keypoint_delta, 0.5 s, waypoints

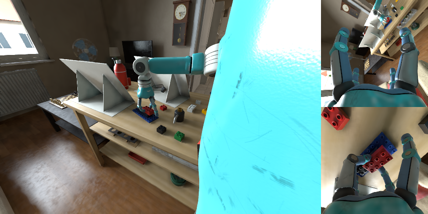R -70 292 482, 2 100 1, -72 2 -69, 25, tips 0 -18 123, 75 0 122, 0 20 122, -75 0 122. L -454 -67 -184, 37 26 89, 87 26 -43, 126, tips 0 73 123, 73 0 123, 0 -73 123, -73 0 123. Base. Head -60 30. Camera 339, 0 50 86, 100 0 0

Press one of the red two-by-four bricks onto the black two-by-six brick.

R501510500489501489510500510t500525484i500500500m500465474r499500500 L499500500 B500500500 E500500
